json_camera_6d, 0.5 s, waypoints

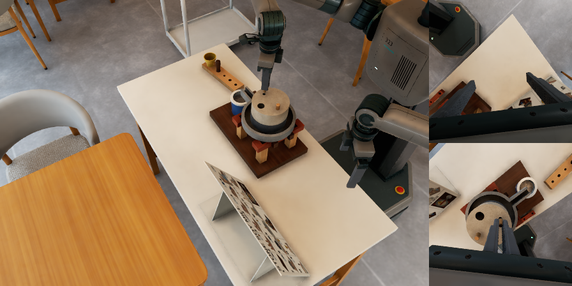R 181 -206 1325, 4 59 81, 27 -78 56, 9. L 419 70 1171, 4 59 80, -5 81 -59, 128. Base. Camera 1258, -4 -59 -81
{"right": {"position": [0.181, -0.206, 1.325], "rotation": [-0.962, -0.196, 0.189, 0.270, -0.783, 0.561], "gripper": 0.009}, "left": {"position": [0.419, 0.070, 1.171], "rotation": [0.998, 0.020, -0.062, -0.053, 0.805, -0.591], "gripper": 0.128}, "base": [0.000, 0.000, 0.000]}

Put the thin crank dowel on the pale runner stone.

{"right": {"position": [0.181, -0.198, 1.335], "rotation": [-0.962, -0.197, 0.189, 0.270, -0.783, 0.561], "gripper": 0.000}, "left": {"position": [0.419, 0.071, 1.171], "rotation": [0.998, 0.020, -0.062, -0.053, 0.804, -0.592], "gripper": 0.128}, "base": [0.000, 0.000, 0.000]}
